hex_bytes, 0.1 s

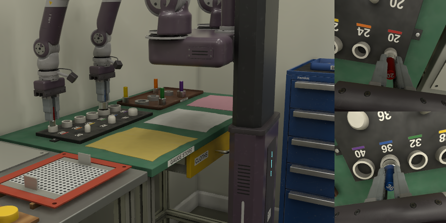R -243 346 1667, 0 100 -1, -51 -1 -86, 18. L -379 358 1436, 1 100 0, -50 1 -86, 17. Base. Camera 1262, 0 23 97, 100 1 0

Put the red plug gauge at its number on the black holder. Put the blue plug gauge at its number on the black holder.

800800800800800800FFE8037FE820800800800FFB800800800
